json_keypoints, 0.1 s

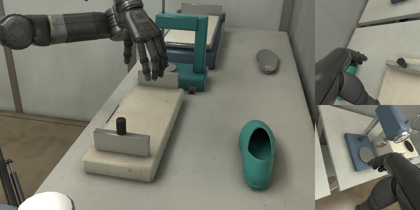R 513 35 339, 0 0 -100, 100 0 0, 96, tips 15 -12 123, 21 106 124, 4 106 125, -13 107 122, -28 104 102. L 399 435 242, 0 0 -100, -100 0 0, 96, tips 15 12 123, 21 -106 124, 4 -106 125, -13 -107 122, -28 -104 102. Camera 1129 34 580, -75 47 -47, 53 85 1
{"right": {"points": [512.8, 35.4, 458.9, 454.5, 35.2, 339.0, 570.5, 35.3, 338.8], "thumb": [14.9, -12.0, 123.1], "index": [21.1, 105.6, 124.3], "middle": [3.9, 106.3, 125.3], "ring": [-12.6, 106.7, 121.6], "little": [-28.2, 104.3, 102.2]}, "left": {"points": [399.4, 435.2, 362.1, 341.3, 435.1, 242.1, 457.3, 435.1, 242.0], "thumb": [15.0, 12.0, 123.1], "index": [21.1, -105.6, 124.2], "middle": [4.0, -106.2, 125.3], "ring": [-12.6, -106.9, 121.5], "little": [-28.2, -104.4, 102.2]}}

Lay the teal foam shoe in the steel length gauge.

{"right": {"points": [512.9, 34.9, 458.7, 454.7, 34.8, 338.9, 570.7, 34.8, 338.6]}, "left": {"points": [399.8, 435.5, 362.5, 341.7, 435.4, 242.6, 457.7, 435.4, 242.5]}}
